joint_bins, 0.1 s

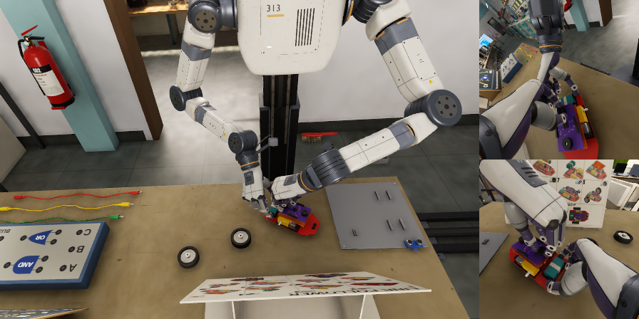R joints -15 24 -36 116 -14 -45 78, 380 -60 25, 16 51 -84, 96 -27 2, 34, tips 20 14 124, 16 82 125, 6 44 73, -10 40 65, -22 40 58. L joints 47 25 -77 93 80 -61 -53, 402 -22 68, 0 1 -100, 34 94 1, 5, tips 15 -32 125, 16 -60 126, 6 -45 74, -10 -41 66, -22 -39 60. Torso joints 838. Base. Camera 932 -108 771, -72 -5 -70, -1 100 -7

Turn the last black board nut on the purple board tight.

128 128 128 128 128 128 128 84 128 128 128 128 128 128 128 128 128 128 128 128 128 128 128 128 128 128 128 128 128 128 0 127 127 128 129 129 128 128 128 128 128 128 128 128 128 128 128 128 128 128
